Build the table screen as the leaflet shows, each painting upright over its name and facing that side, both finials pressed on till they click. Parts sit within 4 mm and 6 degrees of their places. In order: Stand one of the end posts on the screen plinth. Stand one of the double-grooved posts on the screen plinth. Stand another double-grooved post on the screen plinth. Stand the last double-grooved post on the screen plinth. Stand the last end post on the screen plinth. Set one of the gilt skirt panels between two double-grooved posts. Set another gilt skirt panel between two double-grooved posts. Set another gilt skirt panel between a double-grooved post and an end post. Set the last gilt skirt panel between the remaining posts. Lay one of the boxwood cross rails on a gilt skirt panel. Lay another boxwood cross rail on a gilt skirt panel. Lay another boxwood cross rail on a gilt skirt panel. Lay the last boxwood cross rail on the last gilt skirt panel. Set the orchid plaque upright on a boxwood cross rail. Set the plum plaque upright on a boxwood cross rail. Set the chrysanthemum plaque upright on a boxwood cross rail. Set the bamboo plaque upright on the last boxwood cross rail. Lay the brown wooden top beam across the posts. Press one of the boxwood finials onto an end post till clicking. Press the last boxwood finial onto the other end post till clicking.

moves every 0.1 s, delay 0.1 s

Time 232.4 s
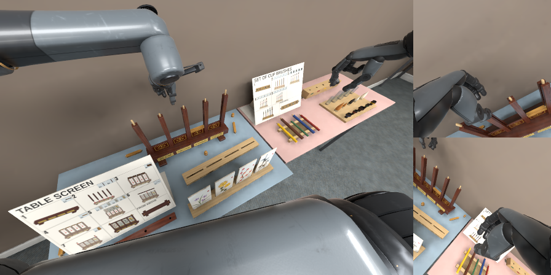C555 R609565351501600499447501585020t517529624i525565625m506565625r487540567e624560256 L464579354497599511555511417030t517477624i526430625m506430625r487460566e402517285 E488555

B513501567
B514501571
B514501574
R499499499 L500499499 B514501574
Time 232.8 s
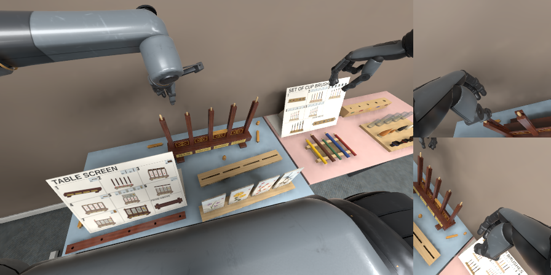C555 R609565351501600499447502585020t517529624i525565625m506565625r487540567e625560251 L464579354497599511555511417030t517477624i526430625m506430625r487460566e404517286 E488555

L499499499 B514501572
B513501567
B512501560
R501500499 B510501550
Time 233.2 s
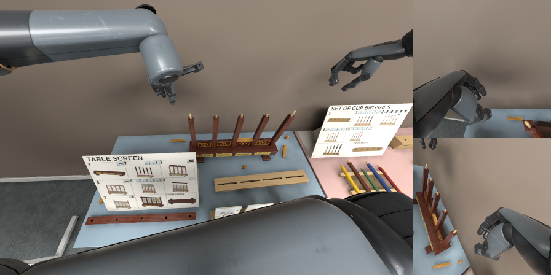C555 R609565351501600499447502585020t517529624i525565625m506565625r487540567e625560255 L464579354497599511555511417030t517477624i526430625m506430625r487460566e402517284 E488555

B507501539
R502500498 L502499499 B505500526
B503500513
R503500497 L503499499
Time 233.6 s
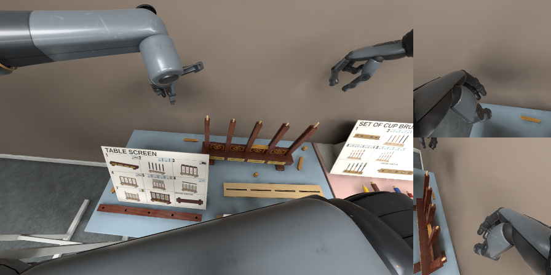C555 R610565351501600499447502585020t517529624i525565625m506565625r487540567e625560256 L464579354498599511555511417030t517477624i526430625m506430625r487460566e403517284 E488555

hold
hold
hold
hold
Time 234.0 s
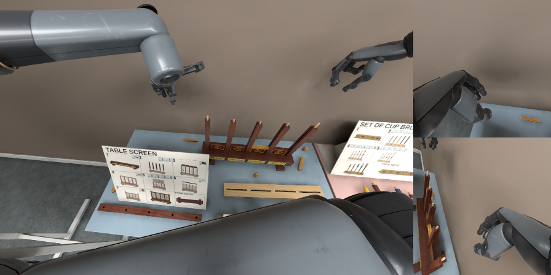C555 R610565351501600499447502585020t517529624i525565625m506565625r487540567e624560256 L464579354497599511555511417030t517477624i526430625m506430625r487460566e402517285 E488555

L493505502499497498500t500501500i500499500m500499500
L487510504498493495500
L477518507496488492500
L468525509494483489500i500499500
